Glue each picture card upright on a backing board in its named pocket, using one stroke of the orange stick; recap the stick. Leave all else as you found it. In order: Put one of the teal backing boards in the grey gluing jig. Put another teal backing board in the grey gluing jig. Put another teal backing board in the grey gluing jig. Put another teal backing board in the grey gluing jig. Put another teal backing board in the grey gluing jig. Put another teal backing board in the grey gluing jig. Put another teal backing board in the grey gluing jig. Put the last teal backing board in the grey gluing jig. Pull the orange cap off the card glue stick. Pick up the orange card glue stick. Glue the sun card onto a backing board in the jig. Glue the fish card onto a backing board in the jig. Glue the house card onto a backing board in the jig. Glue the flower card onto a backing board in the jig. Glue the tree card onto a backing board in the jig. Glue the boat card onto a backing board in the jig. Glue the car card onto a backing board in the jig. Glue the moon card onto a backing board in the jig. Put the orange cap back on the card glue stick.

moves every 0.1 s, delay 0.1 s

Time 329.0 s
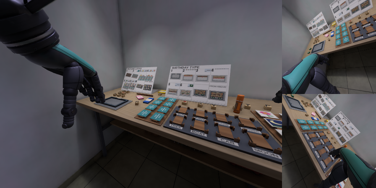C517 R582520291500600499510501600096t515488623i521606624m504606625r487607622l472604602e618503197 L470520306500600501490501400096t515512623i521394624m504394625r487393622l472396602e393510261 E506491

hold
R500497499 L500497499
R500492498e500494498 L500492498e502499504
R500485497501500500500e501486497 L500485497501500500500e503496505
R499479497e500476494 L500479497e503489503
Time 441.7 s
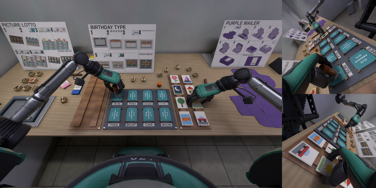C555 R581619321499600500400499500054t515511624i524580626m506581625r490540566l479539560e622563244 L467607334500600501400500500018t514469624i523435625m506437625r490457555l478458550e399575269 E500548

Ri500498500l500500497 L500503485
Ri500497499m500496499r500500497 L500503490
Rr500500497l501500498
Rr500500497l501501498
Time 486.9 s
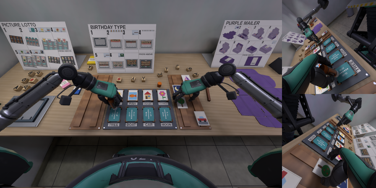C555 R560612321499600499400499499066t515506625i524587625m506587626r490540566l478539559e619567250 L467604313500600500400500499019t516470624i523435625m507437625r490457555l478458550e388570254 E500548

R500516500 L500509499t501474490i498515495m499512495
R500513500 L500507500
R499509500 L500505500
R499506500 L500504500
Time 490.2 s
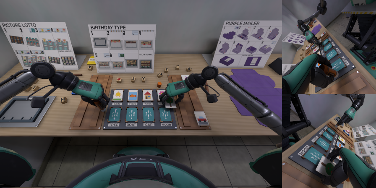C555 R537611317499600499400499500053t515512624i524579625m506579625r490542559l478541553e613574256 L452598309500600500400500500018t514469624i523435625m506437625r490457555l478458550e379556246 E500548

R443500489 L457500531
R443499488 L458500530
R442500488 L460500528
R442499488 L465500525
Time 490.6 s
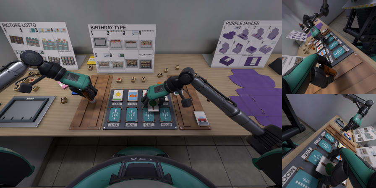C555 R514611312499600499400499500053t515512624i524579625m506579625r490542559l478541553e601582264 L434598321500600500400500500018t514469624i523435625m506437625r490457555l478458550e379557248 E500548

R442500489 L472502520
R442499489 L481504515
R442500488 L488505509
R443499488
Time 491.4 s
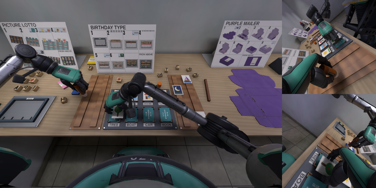C555 R471611304499600499400499500053t515512624i524579625m506579625r490542559l478541553e568590277 L421600331500600500400500500018t514469624i523435625m506437625r490457555l478458550e382560254 E500548

R494505499
hold
hold
hold
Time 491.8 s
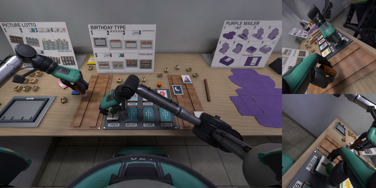C555 R466613303499600499400499500053t515512624i524579625m506579625r490542559l478541553e565590277 L421600331499600500400499500018t514469624i523435625m506437625r490457555l478458550e382560254 E500548

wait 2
R502504499
R502508498
R502510498
R501508499
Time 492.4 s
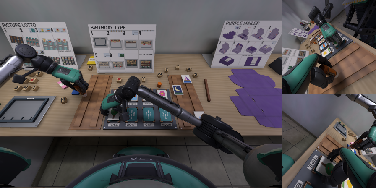C555 R467615303499600499400499500053t515512624i524579625m506579625r490542559l478541553e566590277 L421600331499600500400499500018t514469624i523435625m506437625r490457555l478458550e382560254 E500548

R501506500
R500504500
hold
R500501500
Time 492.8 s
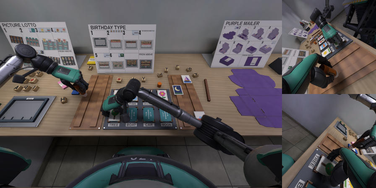C555 R467617303499600499400499500053t515512624i524579625m506579625r490542559l478541553e566591276 L421600331499600500400499500018t514469624i523435625m506437625r490457555l478458550e382560254 E500548

R500500500
hold
hold
R500501500t500504500i500498500m500498500
R500502500t500501500i500500501m500499500
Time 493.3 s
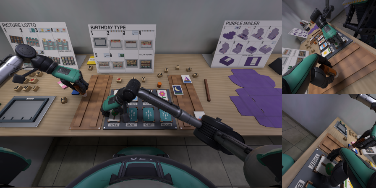C555 R467617303499600499400499500053t515512624i524579625m506579625r490542559l478541553e566591276 L421600331499600500400499500018t514469624i523435625m506437625r490457555l478458550e382560254 E500548

Rt500499500i500501500m500501500
Rt500498500i500502500m500502500
R501496500t500497500i500502500m500503500
R501492500t500497500i500503500m500503500
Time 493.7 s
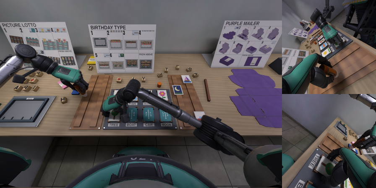C555 R467618303499600499400499500055t515510624i524581625m506581625r490542559l478541553e566591275 L421600331499600500400499500018t514469624i523435625m506437625r490457555l478458550e382560254 E500548

R506489500500500499500t500496500i500505500m500506500r500500502l500500502
R511491500500500498500t500498500r500498503
R517494500500500496500m500503500r501498504
R518498500500500496500r500498503l501498503
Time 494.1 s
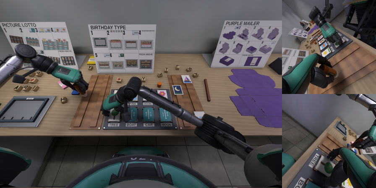C555 R469615303500600500400500500064t515507624i524585625m506586625r490541560l478541555e568590276 L421600331499600500400499500018t514469624i523435625m506437625r490457555l478458550e382560254 E500548

R515502500500500496500r500500502l501498503
R511504500r500500502
R506505500r500500502l500500502
R502504500r500500502
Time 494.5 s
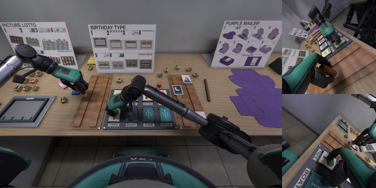C555 R475615303505600500400505500065t515507624i524586625m506587625r490539564l479539558e571590276 L421600331499600500400499500018t514469624i523435625m506437625r490457555l478458550e382560254 E500548

hold
Rr500501501
Ri500501500
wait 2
R502496500
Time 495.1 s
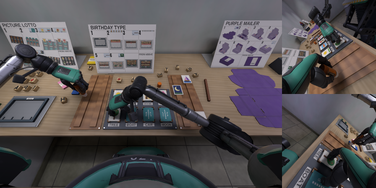C555 R476615303504600500400504500065t515507624i524586625m506586625r490540566l478539559e572590276 L421600331499600500400499500018t514469624i523435625m506437625r490457555l478458550e382560254 E500548

R504489502m500501500 L502500499
R514485509 L511500497
R526486516 L523499494
R539492524 L538499489
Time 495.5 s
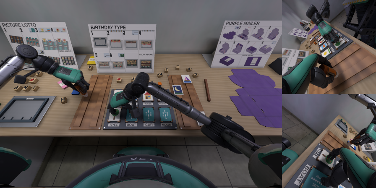C555 R479612305505600500400505500066t515507624i524587625m506587625r490540566l478539559e573589277 L424600330500600500400500500018t514469624i523435625m506437625r490457555l478458550e382560253 E500548

R547496529500500501500 L550500486
R551499532 L556501485
R552500532 L557500485
R551500532500500501500 L556500485
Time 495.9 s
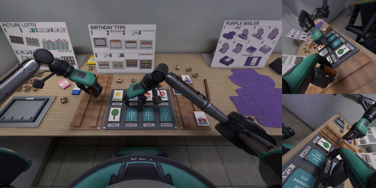C555 R497610317504600500400504500066t515507624i524587625m506587625r490540566l478539559e585585276 L443600325499600500400499500018t514469624i523435625m506437625r490457555l478458550e384564254 E500548

R551500532e522491494 L555500484
R551500532 L555500484
R551500532 L556499485
R551499532500500501500 L556500485
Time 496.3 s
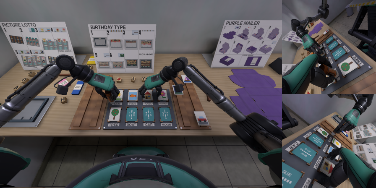C555 R518610329502600500400502500066t515507624i524587625m506587625r490540566l478539559e594581273 L466600319499600500400499500018t514469624i523435625m506437625r490457555l478458550e389570259 E500548

R551499532 L554500485
R552500531 L545503487
R551500531500500500500 L534506491
R551500532500500501500 L519509495
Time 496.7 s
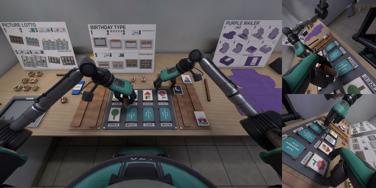C555 R538610342501600500400501500066t515507624i524587625m506587625r490540566l478539559e599576273 L485601313499600500400499500018t515469624i523435625m506437625r490457555l478458550e399577266 E500548

R550499532 L508508498
R550499532 L501505499
R550499531500499500500
R551500532
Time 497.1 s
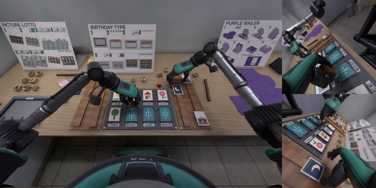C555 R559610355499600499400499500066t515507624i524587625m506587625r490540566l478539559e600571278 L489604312499600500400499500018t515469624i523435625m506437625r490457555l478458550e402579267 E500548

R550500531500500500500
R541502526
R531504519501500500500
R517506511
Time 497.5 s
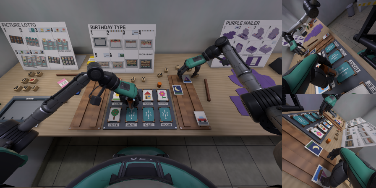C555 R577611366498600499400498499066t515507624i524587625m506587625r490540566l478539559e595563288 L489604312499600500400499500018t515469624i523435625m506437625r490457555l478458550e402579267 E500548

R507506505
R502505501
hold
hold
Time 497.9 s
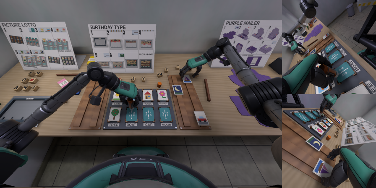C555 R580613368498600500400498499066t515507624i524587625m506587625r490540566l478539559e592559292 L489604312499600500400499500018t515469624i523435625m506437625r490457555l478458550e402579267 E500548

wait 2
R500506501 L500503500500499499500
R500513502499501500500 L500507500
R499515501 L500509500
R500513501 L500507500
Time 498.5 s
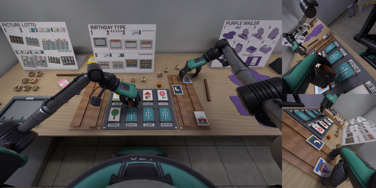C555 R580615369498600499400498499066t515507624i524587625m506587625r490540566l478539559e591559293 L489605313500600500400500500018t515469624i523435625m506437625r490457555l478458550e401580266 E500548

R500509500 L500505500
R500506500 L500503500
hold
hold
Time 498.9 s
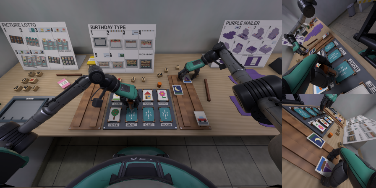C555 R580619369498600499400498500066t515507624i524587625m506587625r490540566l478539559e589559294 L489607313500600500400500500018t515469624i523435625m506437625r490457555l478458550e401580265 E500548

hold
Rt500506500i500495500m500495500 L500502497
L500503494
Ri500495500m500495500 L499503489
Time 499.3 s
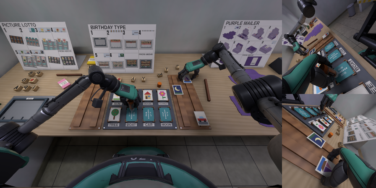C555 R580620369498600499400498500061t515509624i524585625m506585625r490540566l478539559e589559294 L489607312500600501400500499018t514469624i523435625m506437625r490457555l478458550e401580265 E500548

Rt500504500i500495500m500495500 L499503484
Rt500504500i500495500m500495500 L499503482
Rt500499500i500495500m500495500 L500503481
Rt500503500i500499500m500499500 L499503481
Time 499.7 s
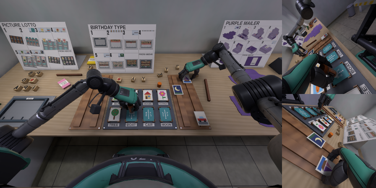C555 R580620369498600499400498500053t515512624i524580625m506580625r490540566l478539559e589559294 L489607307501600501400501499018t514469624i523435625m506437625r490457555l478458550e399580262 E500548

Rt500508500i500499500r500500497l501500498 L499503481
L500503483
Rt501509499i499497499m500498499r500500497l501500497 L500503486
Rt501507499m500496499r500500497 L500503490
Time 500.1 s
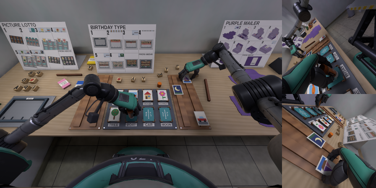C555 R580619369498600499400498500053t515513625i524581626m506581625r490540564l479539557e589559294 L489607300501600501400501499018t514469624i523435625m506437625r490457555l478458550e397579259 E500548

Rt501506499r500500497l500500498
Ri500496500r500500497l500500498
hold
Rt500507500r500501498l500501498
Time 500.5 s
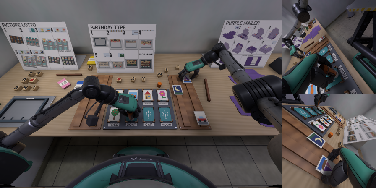C555 R580620369498600499400498500053t515513624i524580625m506580625r490540560l479539555e589559294 L489607299501600501400501499018t514469624i523435625m506437625r490457555l478458550e396579258 E500548

R500496500 L499499499
R500490500 L499493499
R496483497r499501499l500501499 L497485501
R489478491 L493475504i499516494m500512495
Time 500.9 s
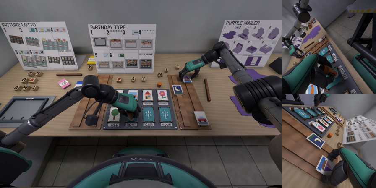C555 R580617369498600499400498500053t515513625i524580625m506580625r490541559l479540553e589559293 L489606299500600500400500500018t515469624i523435625m506437625r490457555l478458550e396579258 E500548

R478481483 L483476512
R466489475e522522471 L470485521
R458497469500500500500 L461495528
R454500467 L457499531
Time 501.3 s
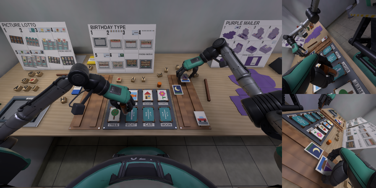C555 R570611361499600499400499500053t515513625i524580625m506580625r490541558l478541553e597565285 L481598305500600501400500500018t514469624i525435625m506437625r490457555l478458550e393575260 E500548

R453500467 L457500531
R454500467 L457500531
R454500467 L457500530
R454500467 L457500531
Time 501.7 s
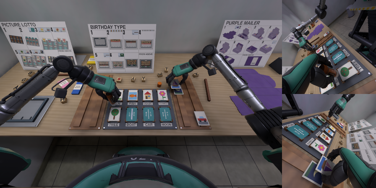C555 R552611348499600500400499500053t515513625i524580625m506580625r490541558l478541553e602573275 L464598317501600500400501500018t514469624i525435625m506437625r490457555l478458550e388569257 E500548

R454501467 L460500529
R454501467 L465500526
R455500468 L472501520
R455500468 L480504514
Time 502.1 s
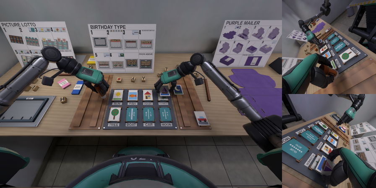C555 R533611335499600499400499500053t515513625i524580625m506580625r490541558l478541553e601577270 L448598328501600500400501499018t514469624i525435625m506437625r490457555l478458550e387566258 E500548

R455500468 L489505508
R454500467 L495503503
R454499467
R454499467
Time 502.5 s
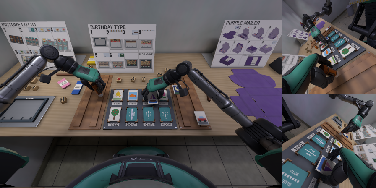C555 R515611322499600499400499500053t515513625i524580625m506580625r490541558l478541553e598582269 L444599331501600500400501499018t514469624i525435625m506437625r490457555l478458550e387566259 E500548

R455500467
R455500467
R459500470
R466501476 Lt504474490
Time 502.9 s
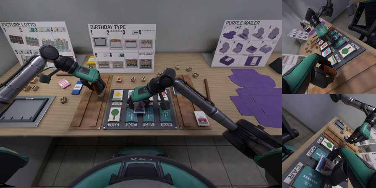C555 R497611309499600499400499500053t515513625i524580625m506580625r490541558l478541553e590587269 L444599331500600500400500499018t514469624i525435625m506437625r490457555l478458550e387566259 E500548

R478503484
R488505491
R495504496
R499503499
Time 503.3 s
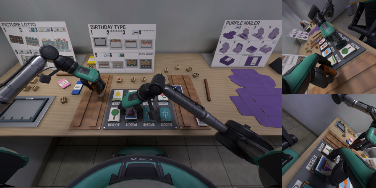C555 R489612303499600499400499500053t515513625i524580625m506580625r490541558l478541553e584589270 L444599331500600500400500499018t515469624i525435625m506437625r490457555l478458550e387566259 E500548

hold
hold
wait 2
R502503500
R503507500
